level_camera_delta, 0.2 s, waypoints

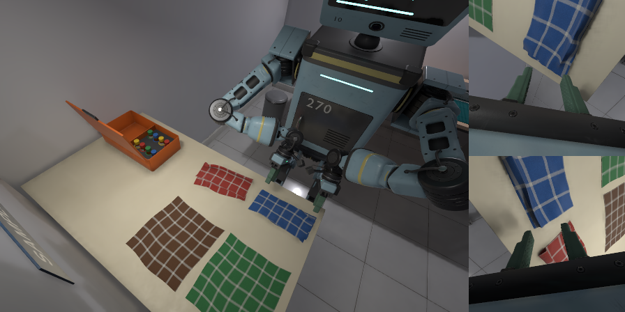R 200 750 545, -35 83 -44, -55 -56 -62, 44. L 367 743 417, -24 85 -46, 37 52 77, 45. Base. Camera 831, 4 74 67, 100 -6 0

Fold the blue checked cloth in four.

R498489496507511490506 L489486482513490494506
